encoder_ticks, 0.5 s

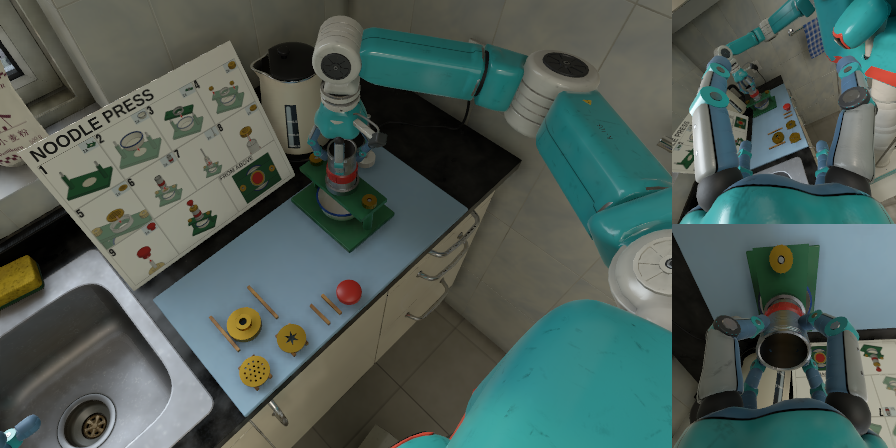R joints 60 61 -49 85 81 -97 -3, 510 -375 172, -1 -1 -100, 82 58 -1, 45, tips 0 -29 123, 29 0 122, 0 29 122, -29 0 122. L joints 28 42 0 109 -51 85 -120, 364 187 342, -22 -97 -14, -93 16 34, 126, tips 0 73 123, 73 0 123, 0 -73 123, -73 0 123. Torso joints 496. Base. Camera 158 40 771, 37 -41 -83, -76 -65 -1
2725,2747,1492,3020,2965,946,2019,45,0,-29,123,29,0,122,0,29,122,-29,0,122,2365,2524,2046,3292,1463,3012,682,126,0,73,123,73,0,123,0,-73,123,-73,0,123,496,0,0,2048

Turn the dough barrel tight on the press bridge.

2711,2738,1519,3022,2949,935,2686,30,0,-5,111,-5,0,104,0,-4,105,4,0,105,2364,2524,2047,3291,1464,3013,681,126,0,73,123,73,0,123,0,-73,123,-73,0,123,496,0,0,2048
